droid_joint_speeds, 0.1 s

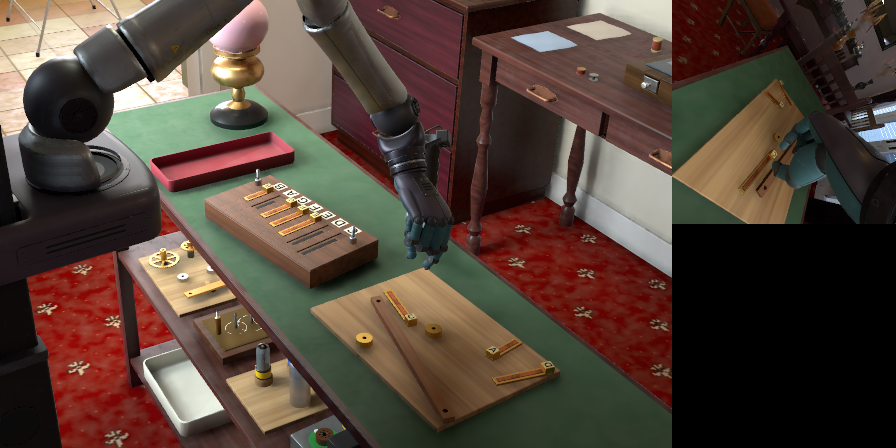R joints 8 62 4 82 126 -56 -66, 551 -161 105, -23 -2 -97, 9 -100 0, 10, tips 15 29 124, 15 65 125, 6 43 74, -10 40 66, -22 39 59. Torso joints 815. Base. Camera -311 -1161 940, 49 71 -51, 83 -56 2

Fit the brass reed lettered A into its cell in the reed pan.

[0.32, 0.51, -0.12, -0.96, 0.16, -0.42, -1.05, 0.89, 0.000, 0.000, 0.000, 0.000, 0.000, 0.000, 0.000, 0.000, 0.000, 0.000, 0.000, 0.000, 0.000, 0.000, 0.000, -0.007, 0.000, 0.000, 0.00]
